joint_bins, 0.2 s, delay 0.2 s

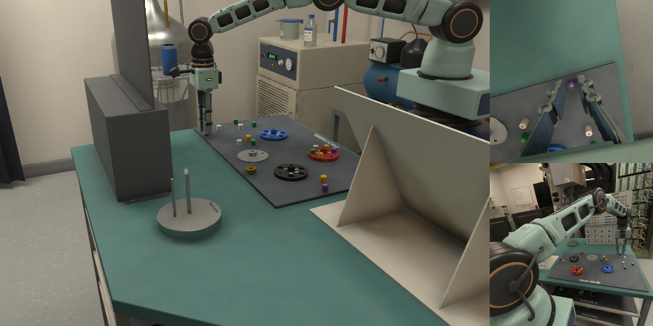R joints 24 72 -11 42 10 67 -28, 639 -319 39, 0 -1 -100, -6 -100 1, 23. Torso joints 445. Base. Camera 1083 847 470, -40 -82 -41, -90 44 0

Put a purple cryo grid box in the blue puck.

128 127 128 128 128 129 128 13 128 128 128 128
